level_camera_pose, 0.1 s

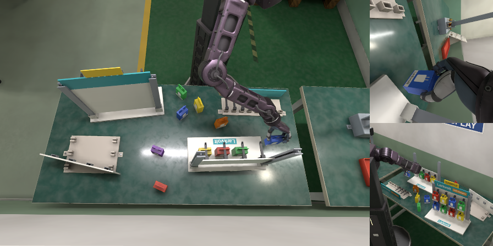R 446 811 228, 4 82 -57, 100 -1 6, 49, tips 12 8 104, 18 69 105, 3 70 105, -10 66 102, -23 66 92. Base. Camera 920, 4 94 34, 100 -4 0
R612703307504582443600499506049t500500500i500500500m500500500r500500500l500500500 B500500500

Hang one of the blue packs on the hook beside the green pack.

R601701306503582443600500505034t500508499i500496500m500497499
